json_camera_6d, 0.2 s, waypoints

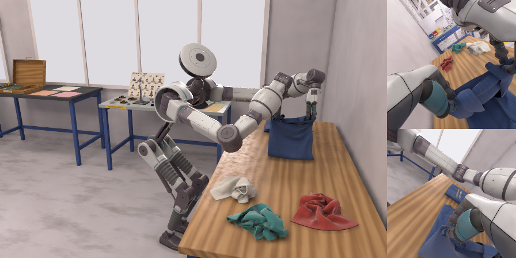R 496 -86 1931, -1 95 31, 26 -30 92, 1, tips 21 47 154, 30 68 155, 5 68 155. L 683 -70 1888, 0 95 31, 26 -30 92, 0, tips 21 -41 153, 30 -61 154, 4 -60 154. Base. Camera 1587, 0 -95 -31
{"right": {"position": [0.496, -0.086, 1.931], "rotation": [-0.967, -0.086, 0.241, 0.256, -0.298, 0.920], "gripper": 0.001, "thumb": [0.021, 0.047, 0.154], "index": [0.030, 0.068, 0.155], "middle": [0.005, 0.068, 0.155]}, "left": {"position": [0.683, -0.070, 1.888], "rotation": [-0.965, -0.076, 0.250, 0.262, -0.296, 0.919], "gripper": 0.000, "thumb": [0.021, -0.041, 0.153], "index": [0.030, -0.061, 0.154], "middle": [0.004, -0.060, 0.154]}, "base": [0.000, 0.000, 0.000]}

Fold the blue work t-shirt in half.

{"right": {"position": [0.500, -0.089, 1.952], "rotation": [-0.967, -0.082, 0.241, 0.255, -0.289, 0.923], "gripper": 0.000, "thumb": [0.026, 0.084, 0.137], "index": [0.029, 0.046, 0.144], "middle": [0.007, 0.054, 0.148]}, "left": {"position": [0.689, -0.073, 1.908], "rotation": [-0.967, -0.076, 0.241, 0.253, -0.288, 0.924], "gripper": 0.000, "thumb": [0.025, -0.076, 0.139], "index": [0.028, -0.038, 0.143], "middle": [0.007, -0.049, 0.148]}, "base": [0.000, 0.000, 0.000]}
